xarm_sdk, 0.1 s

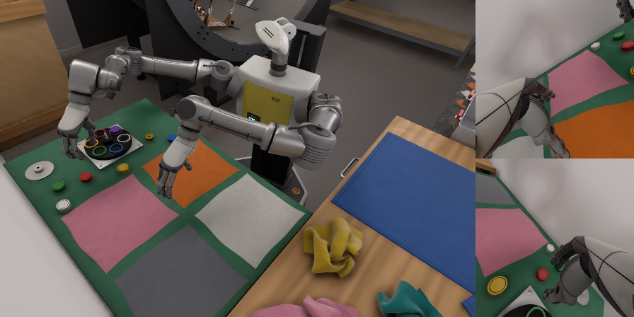R 695 -376 931, 0 1 -100, 99 17 0, 51, tips 13 17 134, 26 85 135, 7 84 135, -11 44 71. L 624 -72 905, 0 0 -100, -100 0 0, 104, tips 9 10 133, 25 -112 135, 7 -113 135, -11 -113 131. Base. Camera 1041 351 1593, -62 -32 -71, -50 86 6
right.set_servo_cartesian([695.3, -375.9, 930.9, -179.8, -0.4, 99.6])
right.set_gripper_position(421)
right.move_thumb(13.0, 16.9, 134.0)
right.move_index(25.9, 84.6, 135.5)
right.move_middle(6.6, 84.3, 135.0)
right.move_ring(-10.7, 43.8, 71.2)
left.set_servo_cartesian([623.6, -71.8, 905.1, 179.9, 0.1, -90.0])
left.set_gripper_position(850)
left.move_thumb(8.8, 9.9, 133.1)
left.move_index(24.9, -112.5, 134.9)
left.move_middle(6.5, -112.6, 135.3)
left.move_ring(-11.4, -113.2, 131.3)
base.move(0.0, 0.0, 0.0)

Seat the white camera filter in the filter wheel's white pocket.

right.set_servo_cartesian([715.5, -369.0, 929.5, -180.0, 0.2, 89.6])
right.set_gripper_position(415)
right.move_thumb(13.1, 17.9, 134.0)
right.move_index(25.9, 83.6, 135.5)
right.move_middle(6.5, 83.6, 134.9)
right.move_ring(-10.7, 44.1, 70.5)
left.set_servo_cartesian([623.5, -71.8, 905.1, 179.9, 0.0, -90.0])
